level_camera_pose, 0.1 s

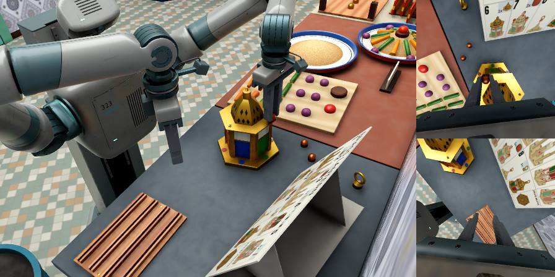R -120 554 576, 0 100 0, 23 0 -97, 42. L 132 643 801, -1 100 0, -69 0 -72, 22. Base. Camera 794, -5 67 74, 100 8 0
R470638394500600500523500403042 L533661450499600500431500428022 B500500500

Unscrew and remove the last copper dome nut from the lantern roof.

L533661450499600500487500401016
